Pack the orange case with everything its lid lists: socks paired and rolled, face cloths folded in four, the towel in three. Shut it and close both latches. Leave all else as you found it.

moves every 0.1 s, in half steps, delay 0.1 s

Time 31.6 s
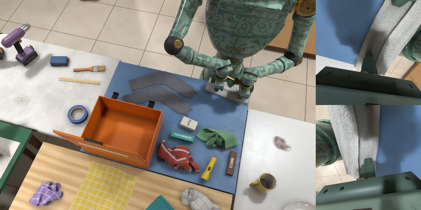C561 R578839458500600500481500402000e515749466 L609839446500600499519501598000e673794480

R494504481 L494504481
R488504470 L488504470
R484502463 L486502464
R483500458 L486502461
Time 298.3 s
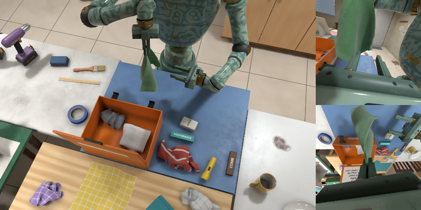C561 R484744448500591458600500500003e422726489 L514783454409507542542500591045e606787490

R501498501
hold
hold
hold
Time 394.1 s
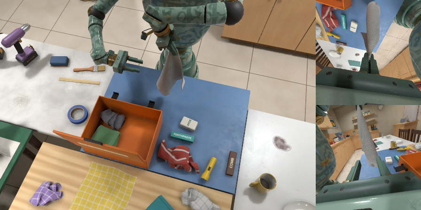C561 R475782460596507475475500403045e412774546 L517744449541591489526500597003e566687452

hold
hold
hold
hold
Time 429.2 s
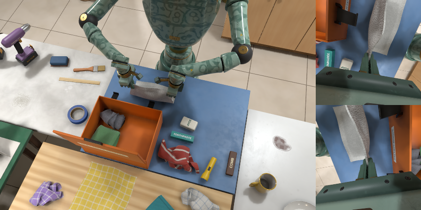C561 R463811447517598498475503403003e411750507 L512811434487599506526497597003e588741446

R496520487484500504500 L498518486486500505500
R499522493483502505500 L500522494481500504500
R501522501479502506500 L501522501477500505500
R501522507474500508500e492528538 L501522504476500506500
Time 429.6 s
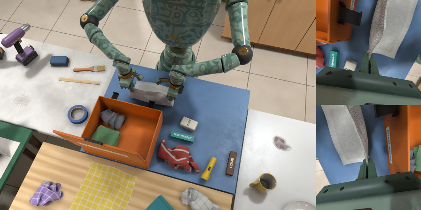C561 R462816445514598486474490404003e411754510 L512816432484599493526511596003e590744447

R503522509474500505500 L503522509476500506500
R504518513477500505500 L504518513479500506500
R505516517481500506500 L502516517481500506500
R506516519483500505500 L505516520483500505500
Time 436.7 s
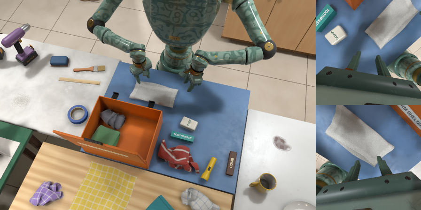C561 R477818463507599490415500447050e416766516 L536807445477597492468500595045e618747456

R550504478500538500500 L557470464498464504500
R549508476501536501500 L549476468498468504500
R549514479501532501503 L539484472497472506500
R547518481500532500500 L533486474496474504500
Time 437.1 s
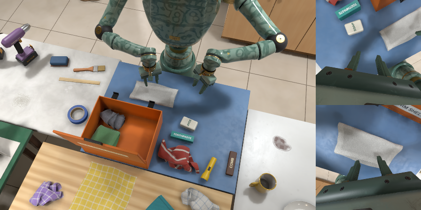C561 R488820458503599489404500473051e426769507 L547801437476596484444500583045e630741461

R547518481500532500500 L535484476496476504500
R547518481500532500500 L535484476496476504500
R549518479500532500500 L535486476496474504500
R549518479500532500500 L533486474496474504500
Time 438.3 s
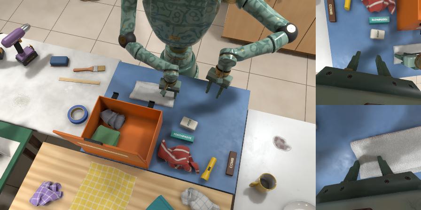C561 R511839448498600490403500524053e457776499 L562795425480593469416500554045e640736469

R499504501500500500496
hold
R499504501500500500503
hold
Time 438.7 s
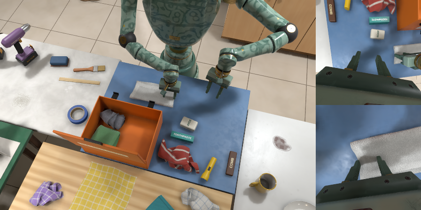C561 R511839448497599490403500524049e457776499 L562795425480593469416500554045e640736469

hold
R499504501500500500490
hold
hold
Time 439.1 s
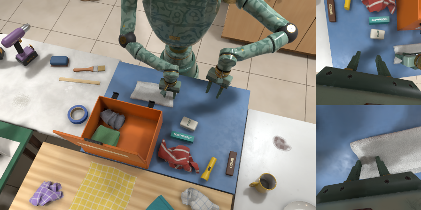C561 R511839448497599490403500524042e457776499 L562795425480593469416500554045e640736469

hold
R499504501500500500490
R499504501500500500490
R499504501500500500490
R499504501500500500490
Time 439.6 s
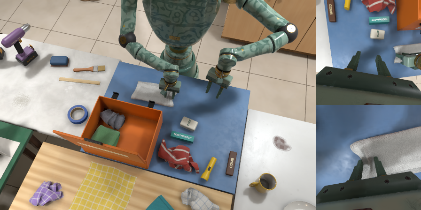C561 R511839448497599490403500524033e457776499 L562795425480593469416500554045e640736469

R499504501500500500490
R499504501500500500490
hold
R499506501500498500493
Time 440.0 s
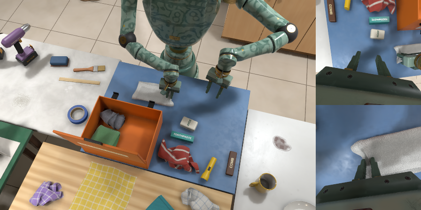C561 R511839448497599490403500524015e457776499 L562795425480593469416500554045e640736469

hold
hold
hold
R499504501501500499495
hold
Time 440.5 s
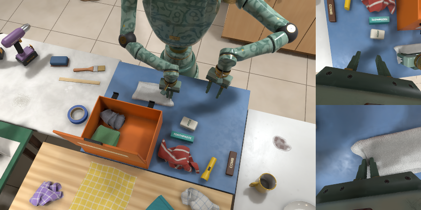C561 R511839448497599490403500524010e457776499 L562795425480593469416500554045e640736469

hold
hold
R496496501
R494486503
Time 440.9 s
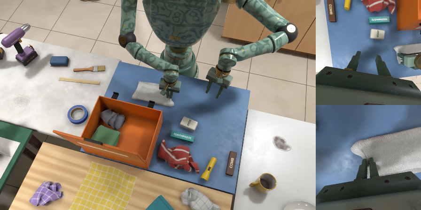C561 R511839448498599490403500524008e457776499 L562795425480593469416500554045e640736469

R494480503
R496476501
R496476501
R494476503
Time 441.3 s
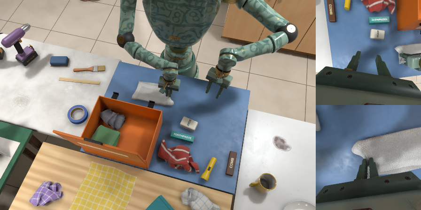C561 R510835449498599490403500524008e455775499 L562795425480593469416500554045e640736469

R491474503
R489470502
R487468504
R487468504
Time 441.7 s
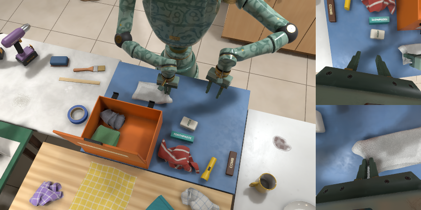C561 R508829449498599490403500524008e452774499 L562795425480593469416500554045e640736469

R487470504
R487470504
R487470504
R487470504
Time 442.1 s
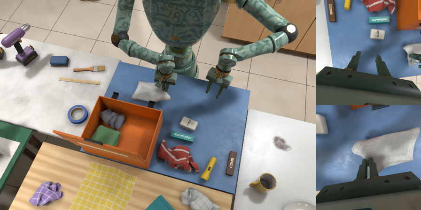C561 R505822450498599490403500524008e448772498 L562795425480593469416500554045e640736469

R493482504
R499494501
hold
R500500500
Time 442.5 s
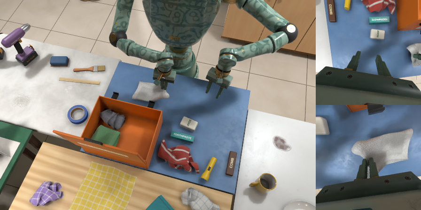C561 R504819450498599490403500524008e446771497 L562795425480593469416500554045e640736469

R497498503
R486482505
R474464508
R470458509
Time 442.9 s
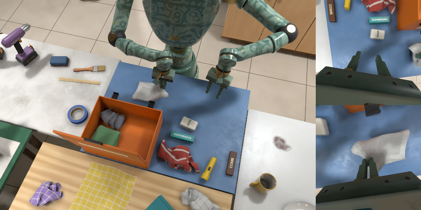C561 R502816451498599490403500524008e444770497 L562795425480593469416500554045e640736469

R467460509
R467458509
R470458509
R470458509
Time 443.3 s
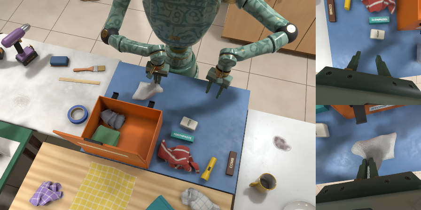C561 R494806453498599490403500524008e436765497 L562795425480593469416500554045e640736469

R469458507
R474452505
R481446504
R486444502e482460487
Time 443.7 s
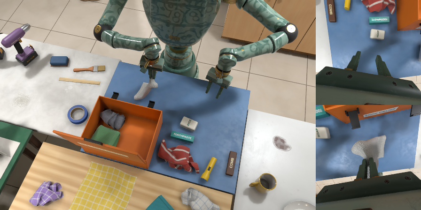C561 R488796454498599490403501524008e429758496 L562795425480593469416500554045e640736469

R486444502e483460488
R486444502e483456488
R483444502e482452489
R476440501501504501500e478448494
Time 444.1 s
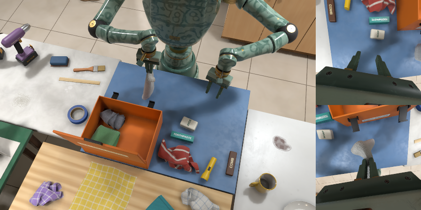C561 R485784454498599490403500524008e425748493 L562795425480593469416500554045e640736469

R468434497501508501500e477446496
R465432497500508500500e472442502
R465434497500506500500e470440506
R463434496500508500500e479442506
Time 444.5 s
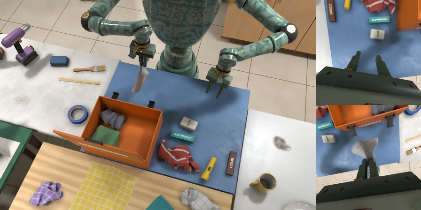C561 R478769454497599490404500528008e419736492 L562795425480593469416500554045e640736469

R462434494500508500500
R452444493500508500500
R440458488500510500500
R434464488500510500500
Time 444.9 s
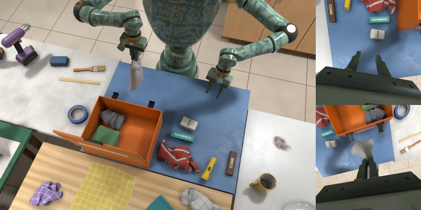C561 R468756452497599490406500534008e413724495 L562795425480593469416500554045e640736469

R434462488501510501500
R434462488501510501500
R435464486500508500500
R442478488500508500500
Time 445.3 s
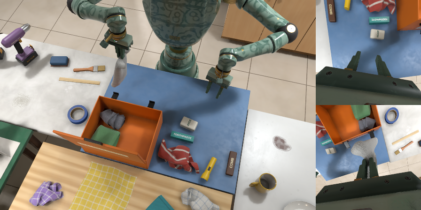C561 R453748449496600491409500540008e407718501 L562795425480593469416500554045e640736469

R448490491
R451496491499506501500
R452496490499506501500
R451496491500506500500
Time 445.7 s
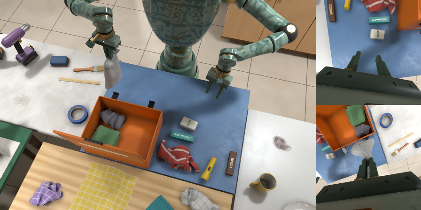C561 R441746447496599491410500544008e404717506 L562795425480593469416500554045e640736469

R455496493
R472498496
R492498500
R501498501499502501500
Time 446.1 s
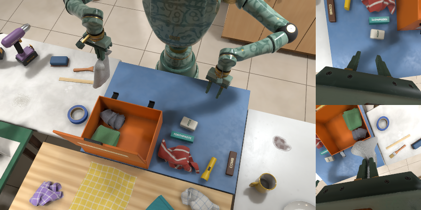C561 R434745445496600491411500546008e402717509 L562795425480593469416500554045e640736469

R503498500
hold
hold
hold
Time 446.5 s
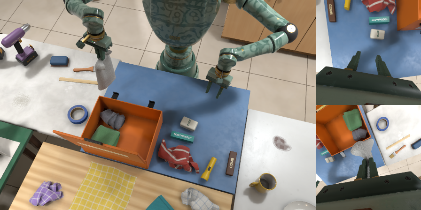C561 R434745445495599490411500546008e402717509 L562795425480593469416500554045e640736469

hold
B502501502
B506502506
B511502511
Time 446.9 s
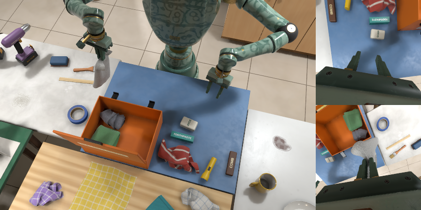C561 R434745445495599490411500546008e402717508 L563795425480593469416500554045e641736469

B516503516
B519505520
B522506522
B524506524
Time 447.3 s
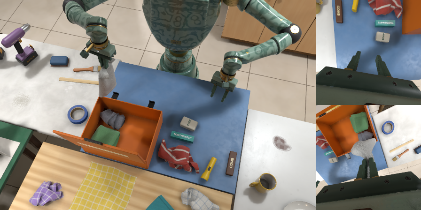C561 R440745432496599490409500541008e404717495 L569795419482593468413500550045e644736468

B525506526
B525506526
B524506525
B522506523
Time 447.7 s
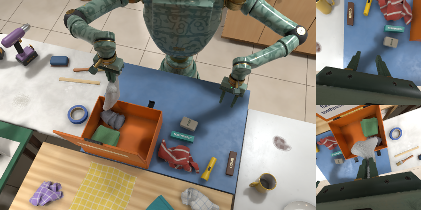C561 R449745414497599490406500534008e408717474 L579795411484593467410500543045e650736466

B520506521
B517504517
B513503513
B508502508
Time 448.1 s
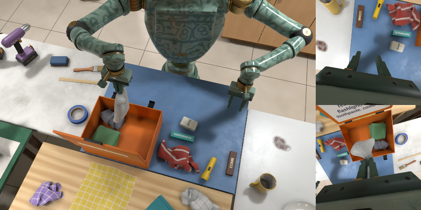C561 R458745400497599490404500529008e413717458 L587795405486593466407499537045e655736464

hold
hold
hold
hold
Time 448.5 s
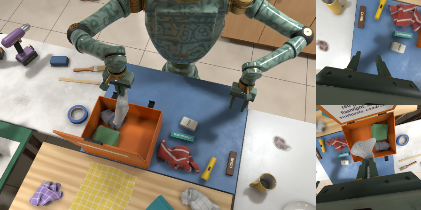C561 R459745399497599490404500528008e415717454 L589795405486593466407500536045e656736464

hold
hold
hold
hold
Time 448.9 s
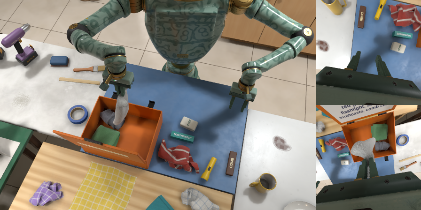C561 R459745399497599490404500528008e415717454 L589795405486593466407500536045e656736464

hold
hold
hold
hold
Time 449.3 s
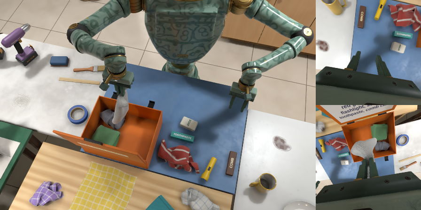C561 R459745399497599490404500528008e415717454 L589795405486593466407500536045e656736464

hold
hold
hold
hold
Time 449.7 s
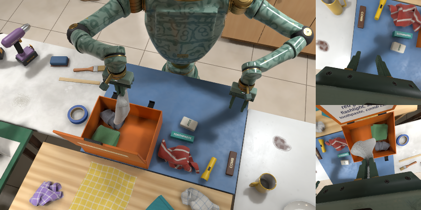C561 R459745399497599490404500528008e415717454 L589795405486593466407500536045e656736464

hold
hold
hold
hold
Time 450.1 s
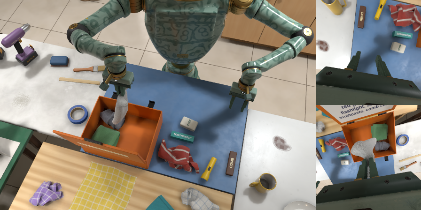C561 R459745399497599490404500528008e415717454 L589795405486593466407500536045e656736464

hold
hold
hold
hold
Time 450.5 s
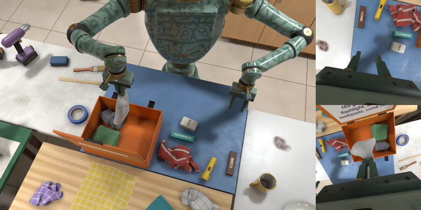C561 R459745399497599490404500528008e415717454 L589795405486593466407500536045e656736464

hold
hold
hold
hold
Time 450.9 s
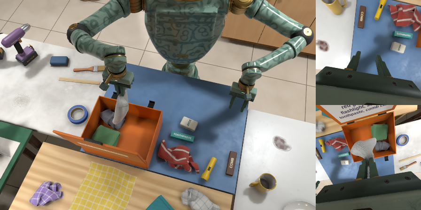C561 R459745399497599490404500528008e415717454 L589795405486593466407500536045e656736464

hold
hold
hold
hold
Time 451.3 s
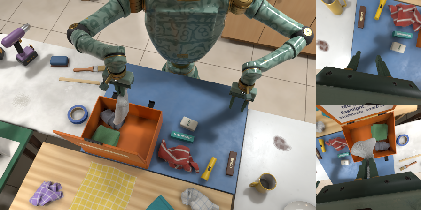C561 R459745399497599490404500528008e415717454 L589795405486593466407500536045e656736464

hold
hold
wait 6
R493510487
R488522473
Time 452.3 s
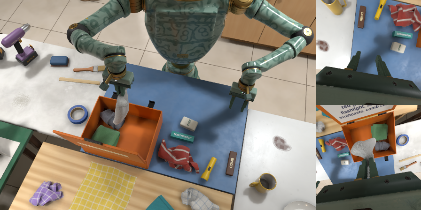C561 R459745398497599490404500528008e415717454 L589795405486593466407500536045e656736464

R486526467
R486524467
R486524467
R486526470
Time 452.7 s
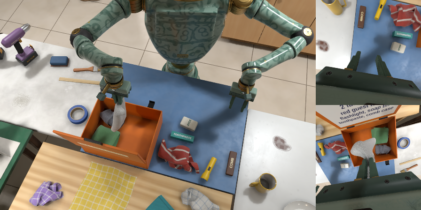C561 R456751391497599490404500528008e417721452 L589795405486593466407500536045e656736464

R490534477
R492540483
R492542486e509536497
R493542487e510538499
